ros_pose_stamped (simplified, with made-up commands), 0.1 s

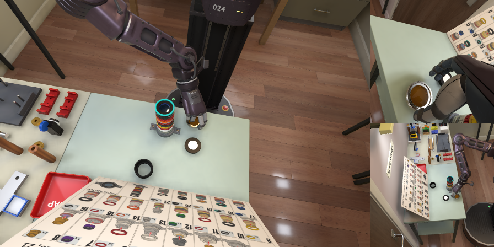R 379 -43 39, 0 0 -100, 81 59 0, 63, tips 12 2 104, 20 77 106, 5 77 106, -8 34 55, -18 33 50. Base. Camera 712 -69 621, -46 0 -89, -16 98 8
pose: {position: {x: 0.3790, y: -0.0427, z: 0.0391}, orientation: {x: -0.453, y: -0.891, z: 0.002, w: 0.000}}
gripper: {position: 0.0632}
thumb: {thumb_x: 0.0123, thumb_y: 0.0016, thumb_z: 0.1045}
index: {index_x: 0.0203, index_y: 0.0774, index_z: 0.1055}
middle: {middle_x: 0.0053, middle_y: 0.0772, middle_z: 0.1055}
ring: {ring_x: -0.0081, ring_y: 0.0338, ring_z: 0.0551}
little: {little_x: -0.0182, little_y: 0.0326, little_z: 0.0496}
base: {forward: 0.0000, left: 0.0000, turn_left: 0.000}

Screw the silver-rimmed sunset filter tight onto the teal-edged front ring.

pose: {position: {x: 0.3796, y: -0.0425, z: 0.0288}, orientation: {x: -0.424, y: -0.906, z: 0.000, w: -0.001}}
gripper: {position: 0.0630}
thumb: {thumb_x: 0.0124, thumb_y: 0.0011, thumb_z: 0.1045}
index: {index_x: 0.0203, index_y: 0.0778, index_z: 0.1055}
middle: {middle_x: 0.0053, middle_y: 0.0777, middle_z: 0.1056}
ring: {ring_x: -0.0081, ring_y: 0.0342, ring_z: 0.0545}
little: {little_x: -0.0181, little_y: 0.0327, little_z: 0.0496}
